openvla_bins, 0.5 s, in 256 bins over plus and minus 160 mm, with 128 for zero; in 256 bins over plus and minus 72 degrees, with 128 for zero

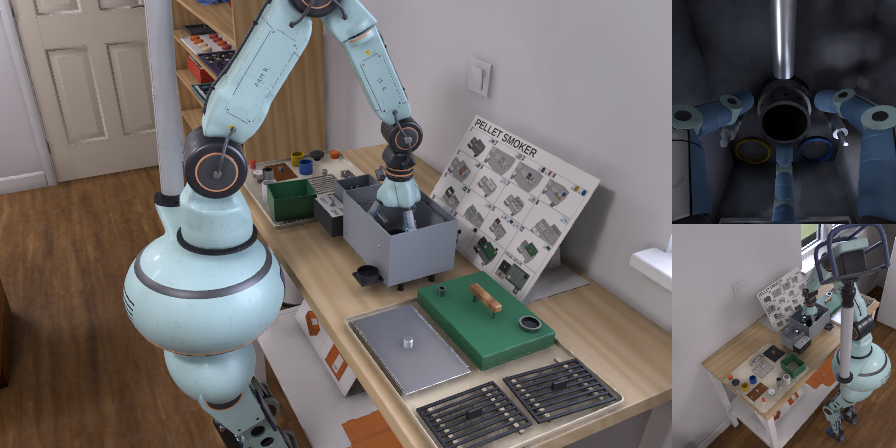R 140 25 1378, 1 86 50, 99 4 -10, 64, tips 0 -40 146, 34 20 147, -34 20 146. Base. Camera 786, -1 -87 -50

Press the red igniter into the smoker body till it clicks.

127 92 108 128 128 128 114 128 128 128 128 128 128 128 128 128 128 128 128
